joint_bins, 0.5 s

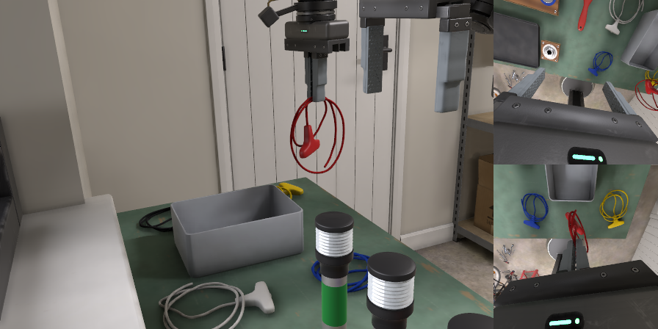R joints 124 15 -117 92 -72 32 151, 550 -149 252, 1 0 -100, 23 -97 0, 4. L joints 128 6 -130 68 -74 48 145, 610 168 312, 0 0 -100, 0 -100 0, 110. Torso joints 728. Camera 932 582 409, -30 -90 -32, -94 34 -6

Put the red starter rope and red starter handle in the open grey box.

109 78 74 1 142 173 60 1 128 128 128 128 128 128 128 255 128
